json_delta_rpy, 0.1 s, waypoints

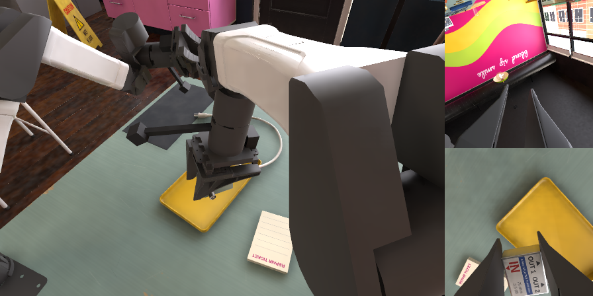R 305 15 97, -14 15 -98, 74 67 0, 44. L 607 91 159, 27 -96 10, 82 28 49, 26. Camera 73 -154 485, 62 29 -73, 39 -92 -4

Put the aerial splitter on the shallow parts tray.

{"right": {"position": {"x": 30.9, "y": 19.4, "z": -57.0}, "rotation": {"roll": -0.5, "pitch": -1.0, "yaw": -2.1}, "grip": 0.46}, "left": {"position": {"x": -0.1, "y": 0.1, "z": -0.1}, "rotation": {"roll": -0.1, "pitch": 0.4, "yaw": -0.2}}}
